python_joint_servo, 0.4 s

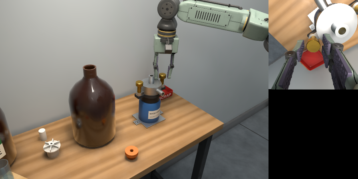R joints 33 113 -86 84 112 -96 73, 763 117 191, 0 0 -100, 33 94 0, 37. Torso joints 588. Base. Camera 50 493 584, 81 -30 -51, -33 -94 3
arm.servo_j([0.572, 1.966, -1.503, 1.471, 1.958, -1.673, 1.272])
arm.gripper.move(0.037)
torso.move(0.588)
base.move(0.000, 0.000, 0.000)

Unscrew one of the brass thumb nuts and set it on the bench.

arm.servo_j([0.571, 1.961, -1.498, 1.472, 1.953, -1.677, 2.179])
torso.move(0.589)
